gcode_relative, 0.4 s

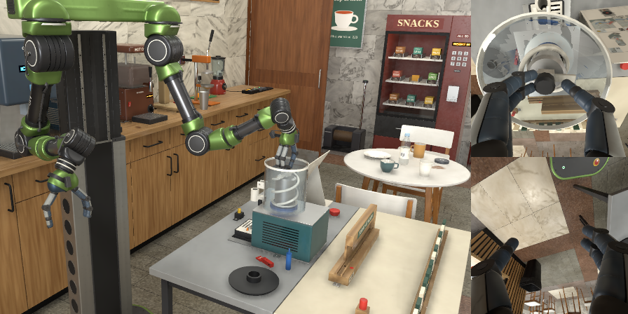R 269 -284 1032, 18 0 -98, 3 100 1, 100, tips 0 -59 145, 12 58 147, -12 58 146. L 486 505 1091, 0 -3 -100, -10 99 -3, 38, tips 0 27 145, 12 -27 147, -12 -28 147. Base. Camera 1527 -826 1623, -68 68 -29, 70 71 3

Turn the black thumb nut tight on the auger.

T1 G91 G1 X0.0 Y0.0 Z0.0 A0.0 B0.0 C0.0 S100.0
T2 G91 G1 X3.3 Y-3.3 Z-1.3 A-0.4 B0.0 C-2.8 S9.5
T2 M100 (thumb) 0.0 -16.9 -7.1
T2 M100 (index) 0.0 12.7 -4.9
T2 M100 (middle) 0.0 14.0 -4.2
